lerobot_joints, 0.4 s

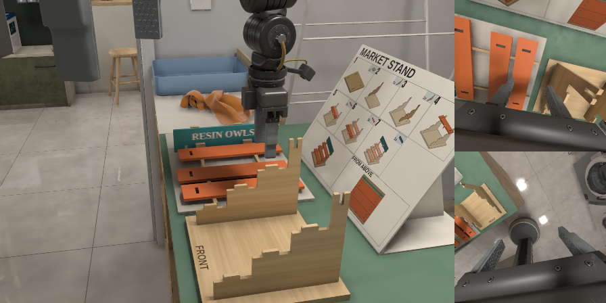R joints 136 28 -118 110 -72 36 168, 480 -220 420, 0 0 -100, 0 -100 0, 110. L joints 95 33 -118 92 -64 4 -11, 549 282 126, 0 -1 -100, 34 -94 1, 64. Torso joints 848. Camera 593 -494 473, -14 90 -42, 99 15 0
{"right_j1.pos": 135.7, "right_j2.pos": 27.7, "right_j3.pos": -118.4, "right_j4.pos": 109.8, "right_j5.pos": -71.9, "right_j6.pos": 35.6, "right_j7.pos": 167.8, "right_grip.pos": 100, "left_j1.pos": 95.3, "left_j2.pos": 32.6, "left_j3.pos": -118.3, "left_j4.pos": 91.7, "left_j5.pos": -64.1, "left_j6.pos": 3.9, "left_j7.pos": -11.4, "left_grip.pos": 58, "t1.pos": 847.8}

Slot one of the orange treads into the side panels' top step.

{"right_j1.pos": 135.5, "right_j2.pos": 27.7, "right_j3.pos": -118.4, "right_j4.pos": 110.1, "right_j5.pos": -71.7, "right_j6.pos": 35.3, "right_j7.pos": 168.0, "right_grip.pos": 100, "left_j1.pos": 89.8, "left_j2.pos": 33.5, "left_j3.pos": -121.2, "left_j4.pos": 87.1, "left_j5.pos": -58.4, "left_j6.pos": 1.3, "left_j7.pos": -16.2, "left_grip.pos": 58, "t1.pos": 850.0}
